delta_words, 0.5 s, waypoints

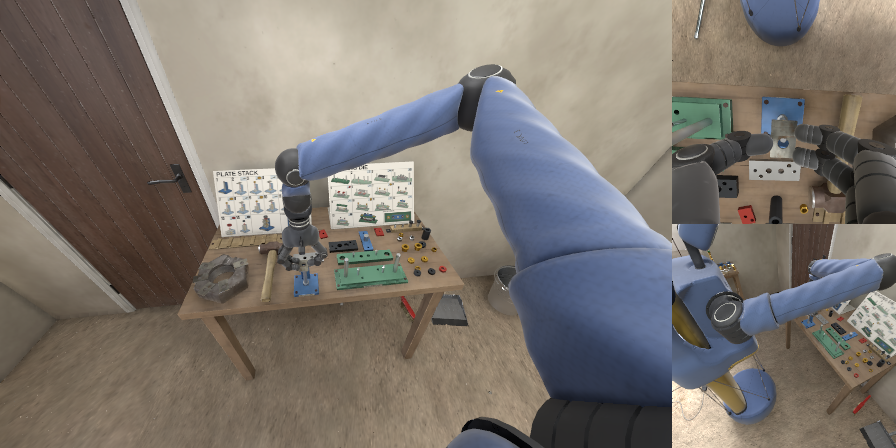R -112 583 512, -3 100 -1, -99 -3 -12, 23, tips 0 -24 159, 15 21 161, -15 21 161. Base. Head -14 38. Camera 1500, 0 62 78, 100 0 0

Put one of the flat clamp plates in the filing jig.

R down 37 near 1 ccw 1 close 15t500504499i500498499m500498499 B500500500
